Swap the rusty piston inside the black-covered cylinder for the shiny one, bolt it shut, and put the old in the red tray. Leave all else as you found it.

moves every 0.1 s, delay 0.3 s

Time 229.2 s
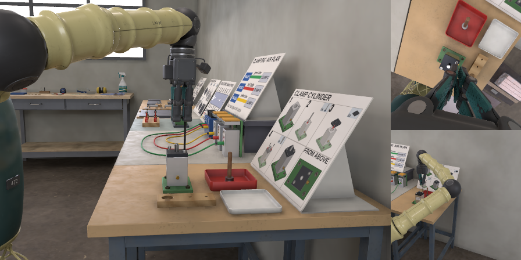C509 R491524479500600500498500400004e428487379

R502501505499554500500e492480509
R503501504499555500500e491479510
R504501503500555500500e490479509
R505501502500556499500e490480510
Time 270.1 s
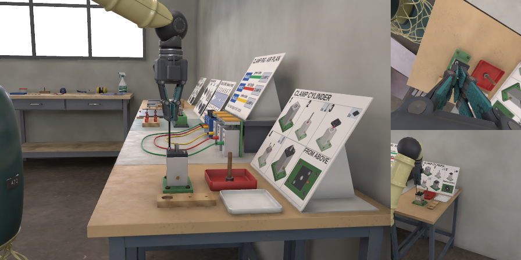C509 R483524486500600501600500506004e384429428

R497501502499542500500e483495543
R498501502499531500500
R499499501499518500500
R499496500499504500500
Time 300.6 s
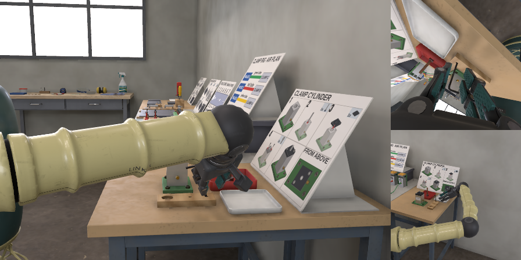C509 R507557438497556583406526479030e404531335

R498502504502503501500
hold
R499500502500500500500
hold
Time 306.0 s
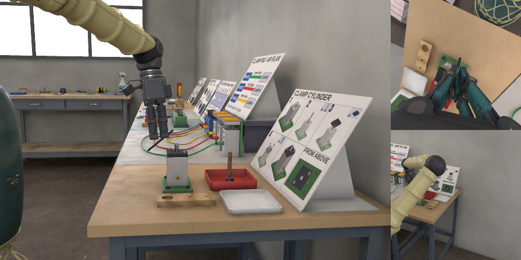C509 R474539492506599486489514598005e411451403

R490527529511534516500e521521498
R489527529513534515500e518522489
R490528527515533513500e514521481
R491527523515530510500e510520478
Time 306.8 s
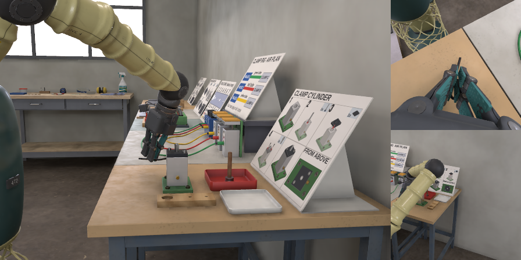C509 R465562518468588535575501566005e425465403

R500506501e502504499
R500503501e501502500
Re501500500
hold
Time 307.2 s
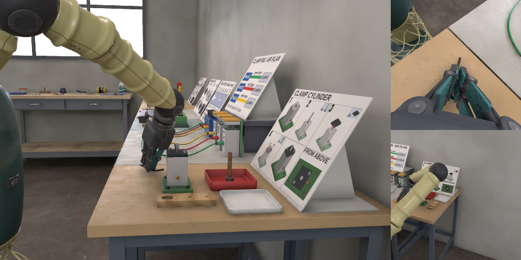C509 R465568519470586541580500560005e427469401

R500501500501500501500
hold
R500501500500500500514
R499501500499500500510
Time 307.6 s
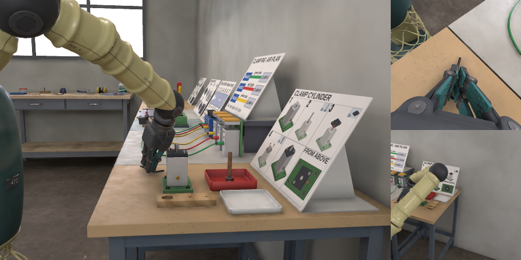C509 R465568519470586541580500560005e427469401

hold
R500502501
hold
R500499501
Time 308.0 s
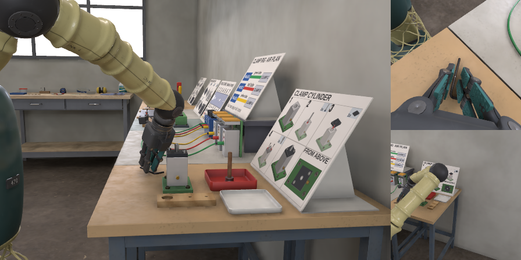C509 R464568519470586541580500559016e427468401

R500496501
R500488500
R500480499501500500540
R501472498501500500540
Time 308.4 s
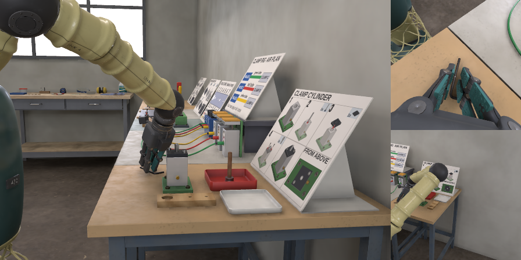C509 R465567519470586541580500560016e426468401

R503466497500500500540
R504462496499500500525e487489495
R504461495
R504467495
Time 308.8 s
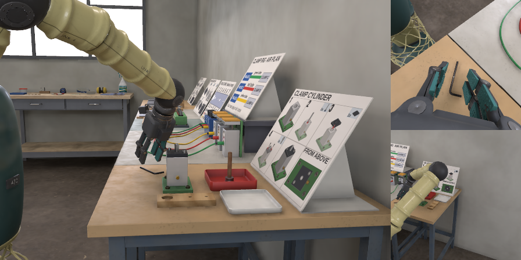C509 R465553518470586542580500559066e422464399

R503477497
R501488499
hold
R500500500
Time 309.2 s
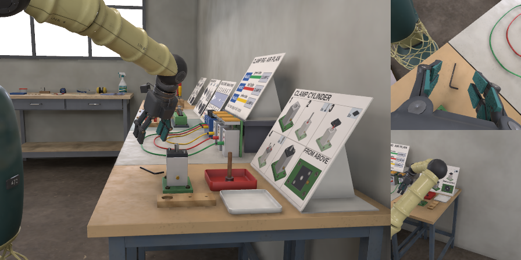C509 R467542516470586541580500559070e417460398

hold
hold
hold
hold
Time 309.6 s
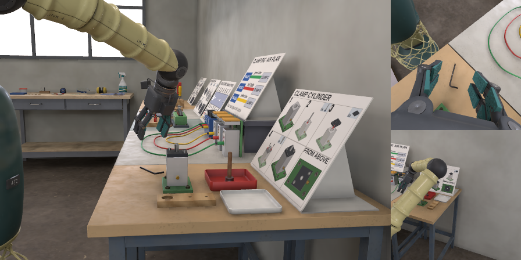C509 R467541516470586541580500560070e417459398

R500500500
hold
hold
R500500500
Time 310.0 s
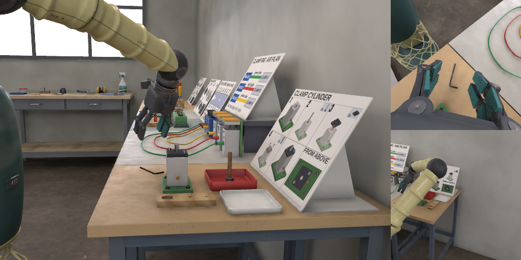C509 R467541516470586541580500560070e417459398

hold
hold
hold
hold
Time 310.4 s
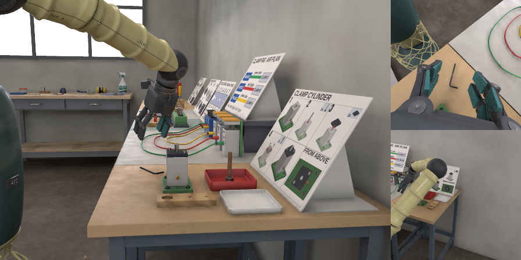C509 R467541516470586541580500560070e417459398

done
